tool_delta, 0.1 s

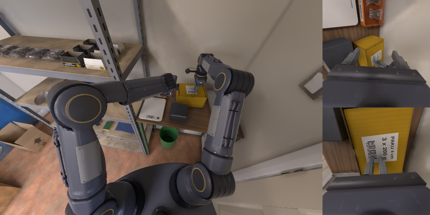R 251 523 601, 0 100 2, 8 -2 100, 13. L 71 437 524, 21 67 71, 19 -74 65, 91. Base. Head -11 50. Camera 1525, 0 77 64, 100 0 0

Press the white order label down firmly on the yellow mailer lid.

R500536498 L500500499 B500500500
